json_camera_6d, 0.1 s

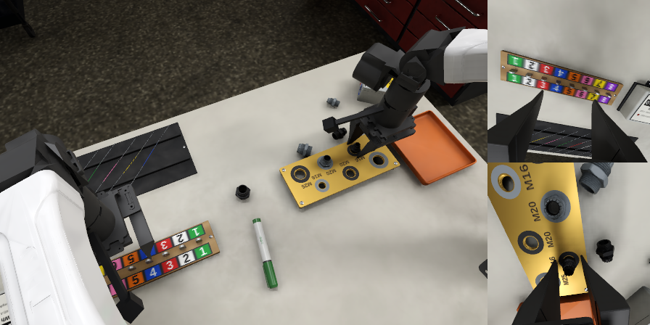R 251 -33 669, 2 48 88, -40 -80 44, 36. L -192 167 481, -2 49 87, -88 40 -25, 75. Camera 612, -3 -47 -88
{"right": {"position": [0.251, -0.033, 0.669], "rotation": [-0.918, 0.358, -0.172, -0.396, -0.804, 0.443], "gripper": 0.036}, "left": {"position": [-0.192, 0.167, 0.481], "rotation": [0.473, 0.772, -0.424, -0.881, 0.402, -0.249], "gripper": 0.075}}

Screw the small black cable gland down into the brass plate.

{"right": {"position": [0.251, -0.033, 0.664], "rotation": [-0.767, 0.572, -0.292, -0.642, -0.670, 0.374], "gripper": 0.036}, "left": {"position": [-0.192, 0.167, 0.481], "rotation": [0.472, 0.773, -0.424, -0.881, 0.402, -0.249], "gripper": 0.075}}
